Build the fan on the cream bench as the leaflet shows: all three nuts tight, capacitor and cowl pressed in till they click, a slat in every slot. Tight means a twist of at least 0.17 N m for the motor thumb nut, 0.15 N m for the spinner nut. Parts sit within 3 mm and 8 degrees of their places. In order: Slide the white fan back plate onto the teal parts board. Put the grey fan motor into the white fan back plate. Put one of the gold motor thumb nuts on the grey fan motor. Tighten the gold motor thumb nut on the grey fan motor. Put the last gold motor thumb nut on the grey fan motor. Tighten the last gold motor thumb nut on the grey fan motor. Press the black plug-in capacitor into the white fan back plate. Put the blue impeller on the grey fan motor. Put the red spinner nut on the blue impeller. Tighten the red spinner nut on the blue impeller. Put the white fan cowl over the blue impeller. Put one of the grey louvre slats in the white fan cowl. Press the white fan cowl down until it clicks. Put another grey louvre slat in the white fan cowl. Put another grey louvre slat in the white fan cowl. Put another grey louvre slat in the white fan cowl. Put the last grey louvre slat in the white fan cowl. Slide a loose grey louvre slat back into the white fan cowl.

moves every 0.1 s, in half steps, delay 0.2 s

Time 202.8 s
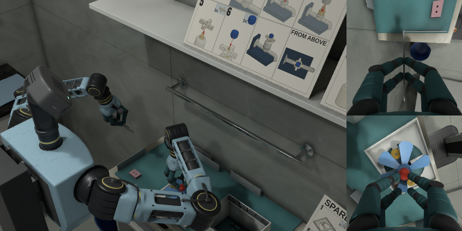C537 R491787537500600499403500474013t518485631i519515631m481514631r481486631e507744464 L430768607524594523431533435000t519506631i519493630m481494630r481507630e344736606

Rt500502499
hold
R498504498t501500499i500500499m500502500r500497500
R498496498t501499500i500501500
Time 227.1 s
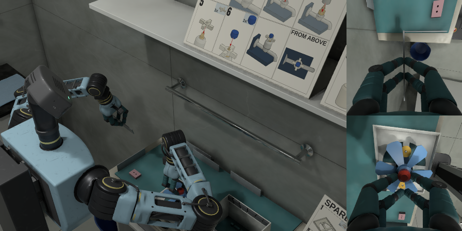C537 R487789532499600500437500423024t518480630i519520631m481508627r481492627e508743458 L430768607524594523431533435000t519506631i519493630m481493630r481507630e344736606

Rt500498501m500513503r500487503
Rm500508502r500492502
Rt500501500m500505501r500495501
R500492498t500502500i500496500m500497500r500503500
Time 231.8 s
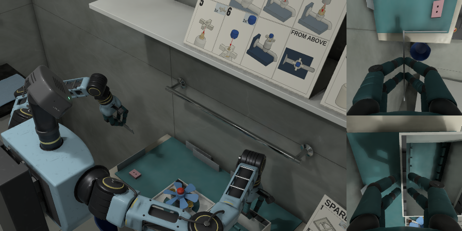C537 R548785499500600500427500432010t518488632i519514631m481514631r481486631e507732434 L430768607524594523431533435000t519506631i519493630m481493630r481507630e344736606

Rt500503499i500499499m500498499r500501499
Rt500518492i500479488m500478488r500522488
Rt500531482i500461471m500461470r500540469
Rt500537472i500453454m500453453r500547453
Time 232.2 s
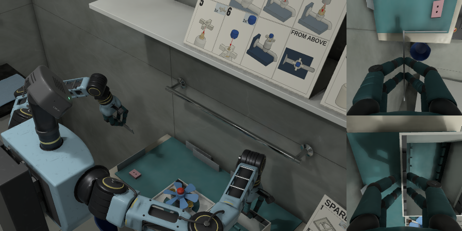C537 R548785499500600500427500432007t518488631i519511631m481511631r481488631e507732434 L430768607524594523431533435000t519506631i519493630m481493630r481507630e344736606

Rr500546454
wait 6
R496484501
R496468501
R496444501 Lt500486493r500478487
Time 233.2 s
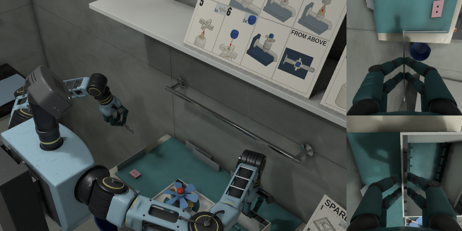C537 R548785499499600500427500432002t518491630i519510630m481510631r481491630e507732434 L430768607524594523431533435000t519506631i519493630m481493630r481507630e344736606

R493424504t500534474i500454454m500453453r500545455
R479402515e510474516
R459392529498500500500e512476526
R431412556495498505500e516480546
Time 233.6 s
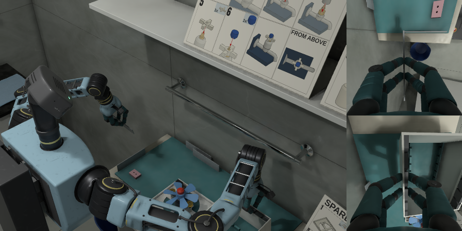C537 R547776499500600500427500432002t518492629i519510631m481510631r481492630e507730434 L430768607524594523431533435000t519506631i519493630m481493630r481507630e344736606

R408440582493498508500
R397456601492496510500t501533476i500453453m500453451r500544456e521482585
R396458611490496510500e519464596
R394458616e516444599
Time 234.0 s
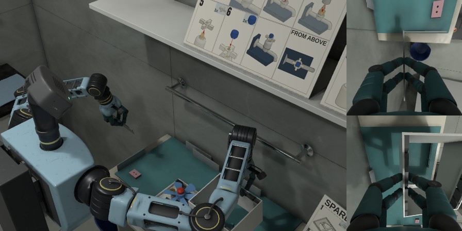C537 R536763509498600499427498431002t518492629i519510631m481510631r481492630e510727443 L430768607524594523431533435000t519506631i519493630m481493630r481507630e344736606

R392460614e507442599 Le500500500
R392470606e500446594
R394484595e495462589
R411506577
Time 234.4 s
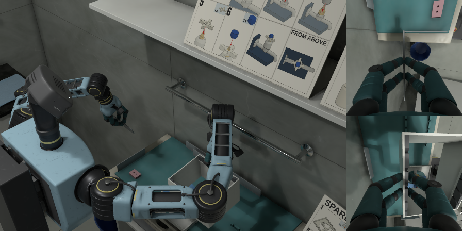C537 R520757527495600495429493430002t519492629i519510631m481510631r481492630e511719458 L430768607524594523431533435000t519506631i519493630m481493630r481507630e344736606

R429524559
R455534537
R473534518
R487524505
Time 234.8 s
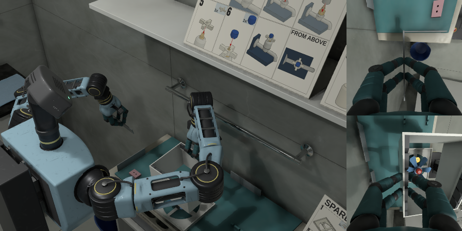C537 R506758540495600495429493430002t519492629i519510631m481510631r481492630e510717468 L430768607524594523431533435000t519506631i519493630m481493630r481507630e344736606

hold
R498502498500500502500
hold
hold
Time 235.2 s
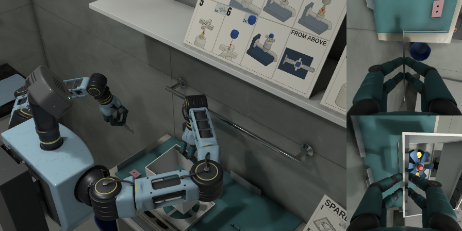C537 R504762542495600495429493430002t519492629i519510631m481510631r481492630e510718469 L430768607524594523431533435000t519506631i519493630m481493630r481507630e344736606

Rt500533477i500453452r500544457
hold
hold
R499500496
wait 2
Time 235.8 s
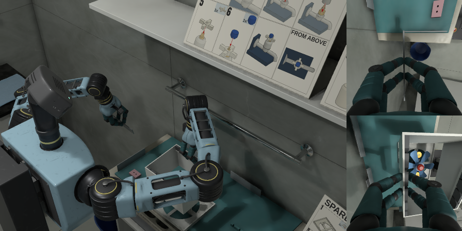C537 R504762542494600495429492430002t519492629i519510631m481510631r481492630e510718468 L430768607524594523431533435000t519506631i519493630m481493630r481507630e344736606

hold
hold
R500506500495498505500i500453451m500453450
R502516500492498510500
R502532502490496510500
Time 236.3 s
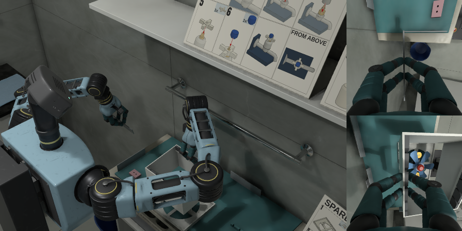C537 R504763542494600495429492430002t519492629i519510631m481510631r481492630e510719469 L430768607524594523431533435000t519506631i519493630m481493630r481507630e344736606

R502546500493498508500
R500558500t500532478
R500562498
R497556497
